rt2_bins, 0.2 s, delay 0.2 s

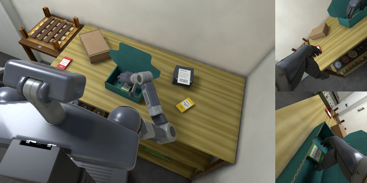R 487 -149 35, 25 -5 -97, 29 96 3, 84, tips 15 -3 125, 21 96 126, 4 96 126, -13 96 122, -28 97 106. L 335 301 161, 8 -4 -100, -94 34 -9, 79, tips 15 0 124, 21 -93 125, 4 -94 125, -12 -94 121, -28 -95 107. Base. Camera -188 -257 1053, 53 3 -85, 16 -99 7

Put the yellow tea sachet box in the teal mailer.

0 124 121 153 128 128 128 30 128 128 128 128 128 128 128 128 128 128 128 128 128 128 128 128 128 128 128 128 128 45 128 128 128 128 128 128 128 128 128 128 128 128 128 128 128 128 128 128
